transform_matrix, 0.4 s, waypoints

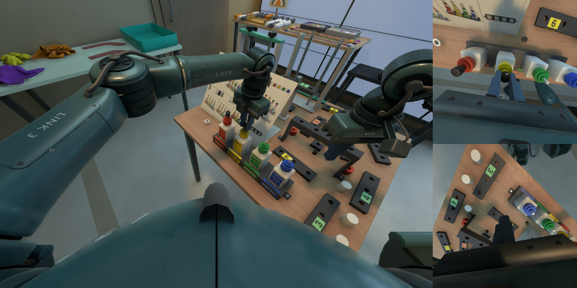R 335 -298 230, 1 1 -100, -1 100 1, 0. L 501 -105 183, 1 0 -100, -81 -59 0, 17. Base. Head 0 50. Camera 106 0 547, 64 0 -77, 0 -100 0
right matrix: -1.000 -0.013 0.008 0.335 -0.013 1.000 0.008 -0.298 -0.008 0.008 -1.000 0.230; gripper: 0.000
left matrix: 0.587 -0.810 0.006 0.501 -0.810 -0.587 -0.002 -0.105 0.005 -0.004 -1.000 0.183; gripper: 0.017
base: 0.000 0.000 0.000
head: 0.001 0.873

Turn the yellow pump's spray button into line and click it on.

right matrix: -1.000 -0.012 0.007 0.335 -0.012 1.000 0.009 -0.298 -0.007 0.009 -1.000 0.230
left matrix: -0.202 -0.979 0.013 0.500 -0.979 0.202 -0.009 -0.105 0.006 -0.015 -1.000 0.183; gripper: 0.010
head: 0.001 0.872
